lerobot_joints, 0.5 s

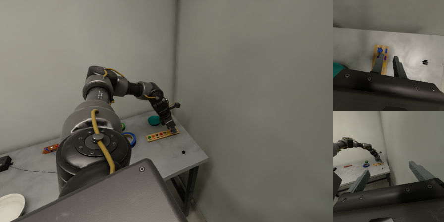R joints 70 51 -43 142 -44 -4 -78, 421 -74 446, 28 94 -20, 96 -27 9, 110. L joints 73 82 -100 87 -40 3 -99, 465 615 50, 38 -10 -92, -25 -97 0, 27. Torso joints 815. Camera 94 75 675, 41 69 -60, 86 -51 0
{"right_j1.pos": 70.1, "right_j2.pos": 51.0, "right_j3.pos": -42.8, "right_j4.pos": 141.7, "right_j5.pos": -43.7, "right_j6.pos": -4.4, "right_j7.pos": -78.0, "right_grip.pos": 100, "left_j1.pos": 73.1, "left_j2.pos": 81.9, "left_j3.pos": -100.4, "left_j4.pos": 87.4, "left_j5.pos": -39.9, "left_j6.pos": 2.6, "left_j7.pos": -98.6, "left_grip.pos": 25, "t1.pos": 814.8}

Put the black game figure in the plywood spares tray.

{"right_j1.pos": 70.2, "right_j2.pos": 51.0, "right_j3.pos": -42.8, "right_j4.pos": 141.7, "right_j5.pos": -43.7, "right_j6.pos": -4.5, "right_j7.pos": -78.0, "right_grip.pos": 100, "left_j1.pos": 70.7, "left_j2.pos": 81.2, "left_j3.pos": -99.1, "left_j4.pos": 104.3, "left_j5.pos": -39.9, "left_j6.pos": -4.6, "left_j7.pos": -102.6, "left_grip.pos": 25, "t1.pos": 814.8}
